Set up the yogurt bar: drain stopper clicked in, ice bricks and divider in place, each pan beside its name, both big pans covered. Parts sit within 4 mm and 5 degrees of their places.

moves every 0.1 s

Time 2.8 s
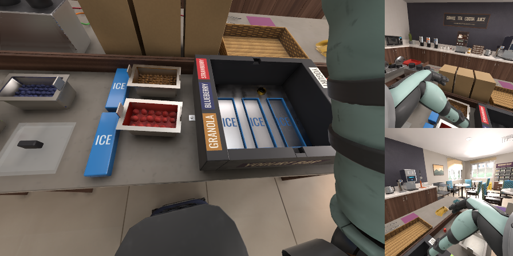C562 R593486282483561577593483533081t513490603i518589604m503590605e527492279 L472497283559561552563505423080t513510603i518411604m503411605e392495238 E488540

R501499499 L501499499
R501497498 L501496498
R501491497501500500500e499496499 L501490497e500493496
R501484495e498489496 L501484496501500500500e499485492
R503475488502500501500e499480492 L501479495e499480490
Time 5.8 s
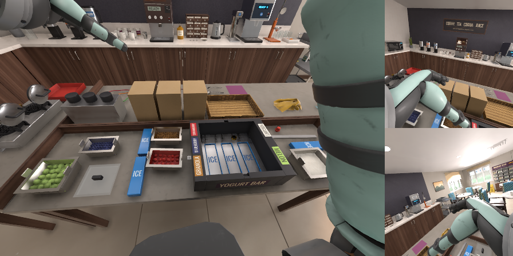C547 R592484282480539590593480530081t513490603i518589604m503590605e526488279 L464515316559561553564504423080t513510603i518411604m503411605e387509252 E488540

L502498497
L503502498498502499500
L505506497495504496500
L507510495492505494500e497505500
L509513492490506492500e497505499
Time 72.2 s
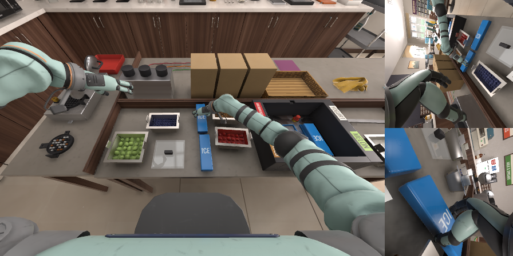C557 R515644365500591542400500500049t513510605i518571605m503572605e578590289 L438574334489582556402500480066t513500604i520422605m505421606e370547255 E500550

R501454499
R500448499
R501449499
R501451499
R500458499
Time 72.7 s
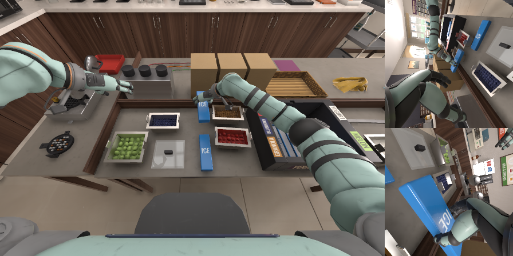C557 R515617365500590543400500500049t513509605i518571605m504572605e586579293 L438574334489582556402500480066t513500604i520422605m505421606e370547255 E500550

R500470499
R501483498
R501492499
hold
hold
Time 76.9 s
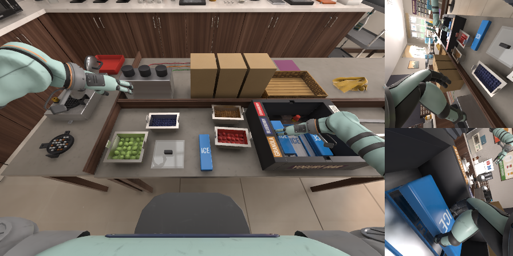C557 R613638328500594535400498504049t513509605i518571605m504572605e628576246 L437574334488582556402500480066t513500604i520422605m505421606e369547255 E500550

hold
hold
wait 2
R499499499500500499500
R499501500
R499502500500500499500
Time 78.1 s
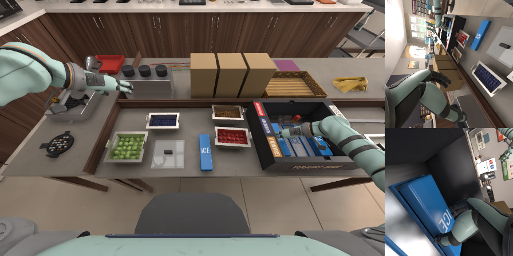C557 R612645329502593536400500504049t513509605i518571605m504572605e626580247 L437574334488582556402500480066t513500604i520422605m505421606e369547255 E500550

R499502499
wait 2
R500499499t501521496i499485498m500493499
Rt500507500i500495500m500497500
Rt500499500i500501500m500501500
Rt500499500i500502500m500502500
Rt500499500i500502500m500502500
Rt500499500i500502500m500503500
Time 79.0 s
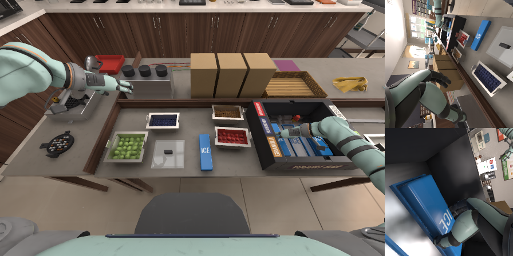C557 R612646329502593536400500504055t512506605i518573605m503574605e626581247 L437574334488582556402500480066t513500604i520422605m505421606e369547255 E500550

Rt500494500i500505500m500505500
Rt500493500i500507500m500506500
Ri500504500m500503500
Rt500498500
hold
R499494499
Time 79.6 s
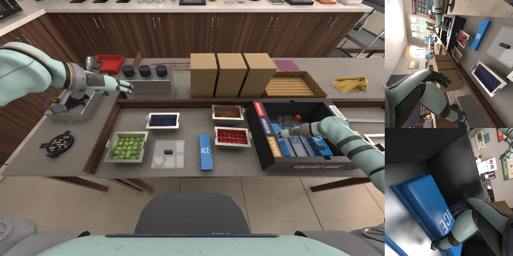C557 R612646329502593536400501504067t512499605i518579606m503579605e626581247 L437574334488582556402500480066t513500604i520422605m505421606e369547255 E500550

R499489499
R500478499
R500467499
R500460499e510474497
R500457499
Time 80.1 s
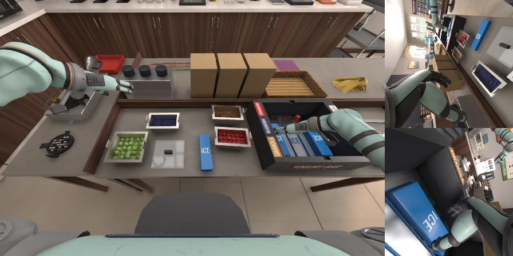C557 R612635329502593536400501504067t512500605i518579606m503579605e630572245 L437574334488582556402500480066t513500604i520422605m505421606e369547255 E500550

R500454499
R499454499
R499457499
R500462499
R500472499
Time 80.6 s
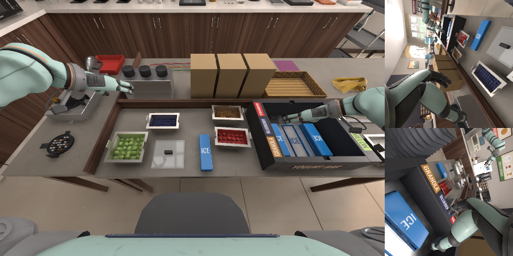C557 R612610329502593536400501504067t512500605i518579606m503579605e634559243 L437574335488582556402500480066t513500604i520422605m505421606e369548256 E500550

R500483500
R500491500
hold
hold
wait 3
R500499498
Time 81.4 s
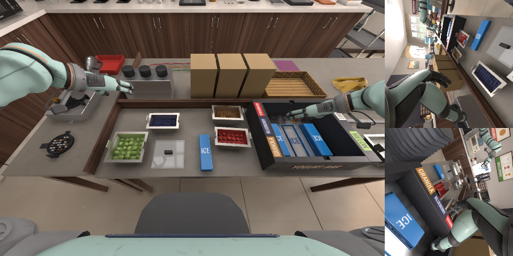C557 R612605329502593536400501504067t512500605i518579606m503579605e634556244 L437574335488582556402500480066t513500604i520422605m505421606e369548256 E500550

hold
hold
hold
R492500498t501497500i500503500m500503500
R482501496499500500500
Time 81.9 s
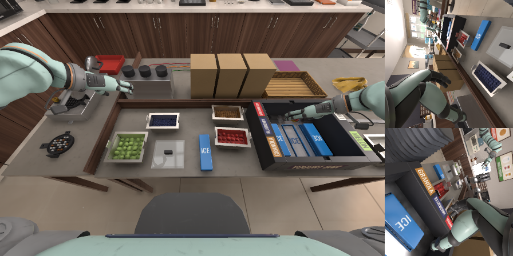C557 R610606329502593536400501504070t513498605i518580606m503580605e634557243 L437574335488582556402500480066t513500604i520422605m505421606e369548256 E500550

R469503493
R457505491499499500500e500499501
R450506489
R447506489498499501500
R447507489498499501500
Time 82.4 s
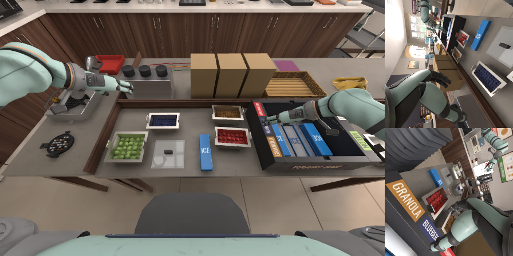C557 R588609325502594533400501503073t513497605i518582605m503582605e634557244 L437574335488582556402500480066t513500604i520422605m505421606e369548256 E500550

R447507489499499501500
R447507489499499501500
R447507489498499501500
R447507489498499500500
R448507489499498500500
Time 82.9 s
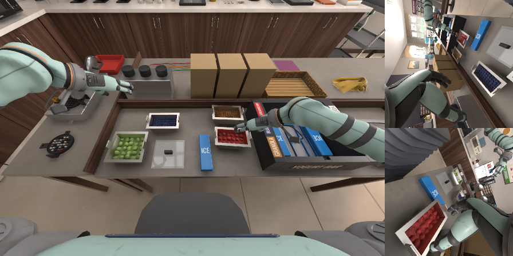C557 R556615319501595530400501501073t513497605i518582605m503582605e629565254 L437574334488582556402500480066t513500604i520422605m505421606e369548256 E500550

R448508489499499501500
R449509489498499501500
R450513489498499501500
R452518490499499501500
R455521490499499500500
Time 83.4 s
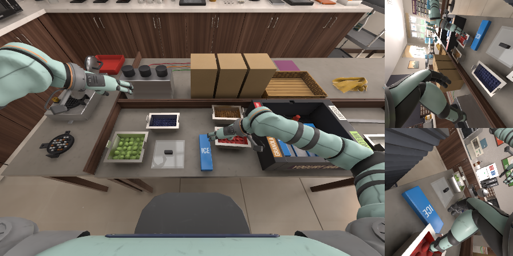C557 R528623314500596527400500500073t513497605i518582605m503582605e617580268 L437574334488582556402500480066t513500604i520422605m505421606e370547255 E500550

R460522491499499500500
R471517493499499501500
R482510495
R492504497
hold
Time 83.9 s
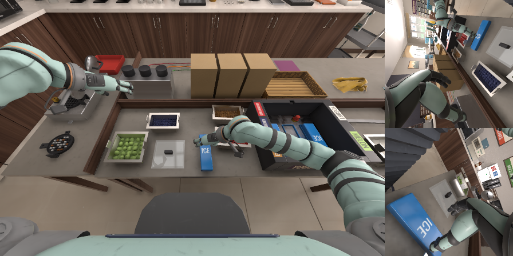C557 R517630311499597526400500499073t513497605i518582605m503582605e606590273 L438574334489582556402500480066t513500604i520422605m505421606e370547255 E500550

hold
hold
R501499499
R502499499
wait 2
R501499499
hold
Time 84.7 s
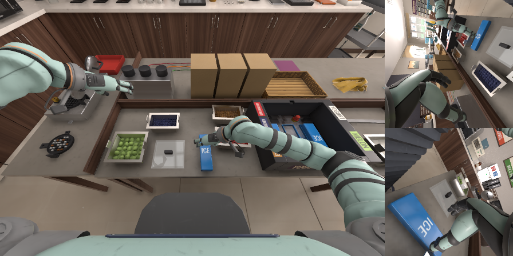C557 R517630311499597526400500499073t513497605i518582605m503582605e607590272 L438574334489582556402500480066t513500604i520422605m505421606e370547255 E500550

hold
R501504499
R501511499
R500518499e495513493
R500523499
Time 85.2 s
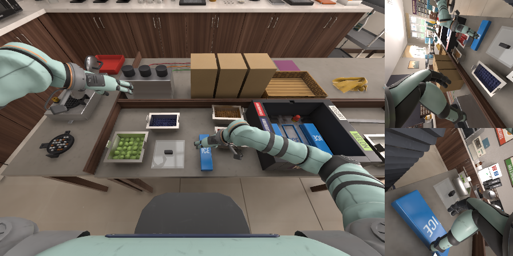C557 R517635311499597526400500499073t513497605i518582605m503582605e606592270 L438574334489582556402500480066t513500604i520422605m505421606e370547255 E500550

R501527499
R501527499
R500521498
R500512499
R501505499
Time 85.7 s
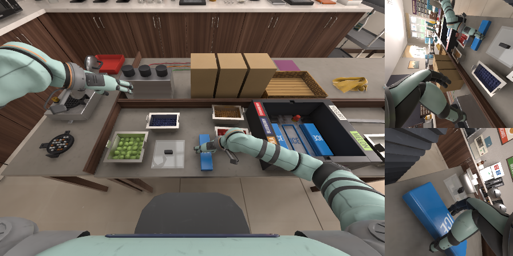C557 R517648311499597526400500499073t513497605i518582605m503582605e603598266 L438574334489582556402500480066t513500604i520422605m505421606e370547255 E500550

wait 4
R500498499
hold
hold
R500498500t500502500i500498500m500497500
Rt500508500i500492500m500492500
R500499499t500511500i500489500m500488500
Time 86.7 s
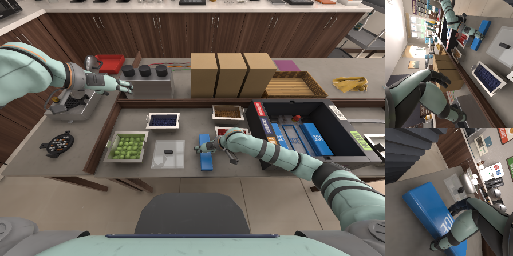C557 R517648312499597526400500499066t513500605i518578606m503578605e603598266 L438574334489582556402500480066t513500604i520422605m505421606e370547255 E500550

Rt499511500i500489500m500488500
Rt499509500i500495500m500495500
Rt500499500i500501500m500499500
Rt501509499i500495499m500497499
Rt501520498i500487499m500493499
R501497499t502528496i499482498m500490498
R501493499
R500486499t501529495i499481497m501488498
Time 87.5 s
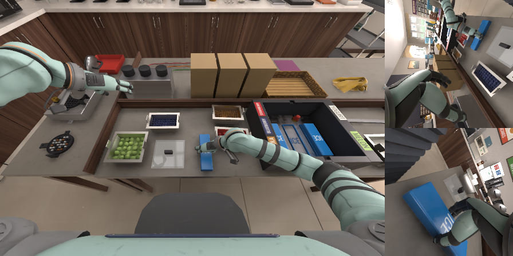C557 R517648311499597526400500499050t513507605i517569606m503570605e604598266 L438574334489582556402500480066t513500604i520422605m505421606e370547255 E500550

R500472499
R500459499
R500451499
R500449499e505477517
R500450499e504477516
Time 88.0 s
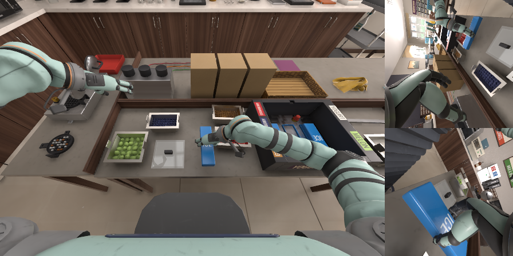C557 R517627311499597526400500499049t513507605i517569606m504569606e607588273 L438574334489582556402500480066t513500604i520422605m505421606e370547255 E500550

R501453499
R501464499
R500477499
R500488500
hold
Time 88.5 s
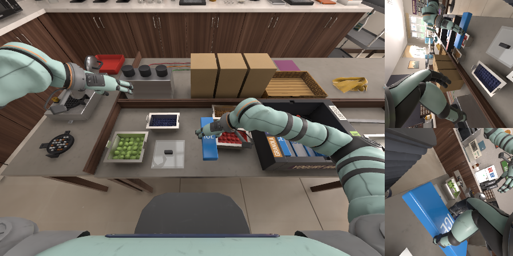C557 R517611311499597526400500499049t513507605i517569606m504569606e608579279 L438574334489582556402500480066t513500604i520422605m505421606e370547255 E500550

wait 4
R500499498
hold
hold
R501498499
hold
hold
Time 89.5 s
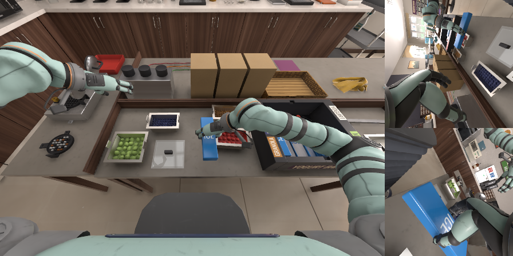C557 R517611311499597526400500499049t513507605i517569606m504569606e608579279 L438574334489582556402500480066t513500604i520422605m505421606e370547255 E500550

B499495502
B498487505
B497478508
B496469510
B495460513
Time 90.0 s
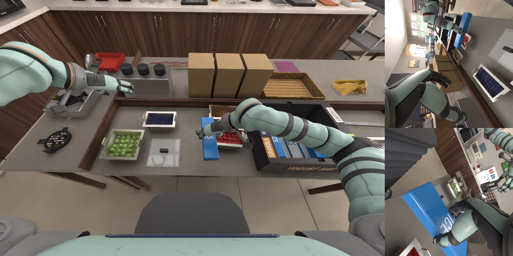C557 R518611311500597526400500499049t513507605i517569606m504569606e608579278 L438574334489582556402500480066t513500604i520422605m505421606e369547256 E500550

R503498499500500500500 B494453517
B494447519
B493442520
B493438522
B492435523
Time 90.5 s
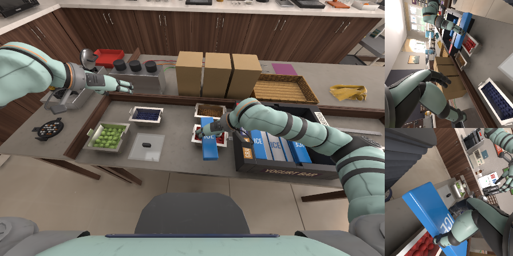C557 R517611311500597526400500499049t513507605i517569606m504569606e606579278 L438574334489582556402500480066t513500604i520422605m505421606e367547257 E500550

B492432524
B492432524
B492433523
B493436522
R499498499 B493439521
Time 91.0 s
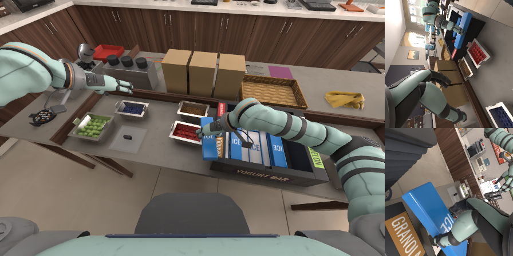C557 R517611312499597526400500499049t513507605i517569606m504569606e605579279 L437574335488582556402500480066t513500604i520422605m505421606e366547257 E500550

B493444520
B494449518
B495457515
B495465512
B496473510
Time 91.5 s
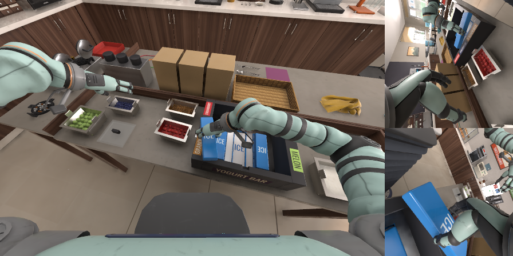C557 R516611311499597526400500499049t513507605i517569606m504569606e605579279 L437574334488582556402500480066t513500604i520422605m505421606e367547256 E500550

B498481507
B499490503
hold
hold
hold
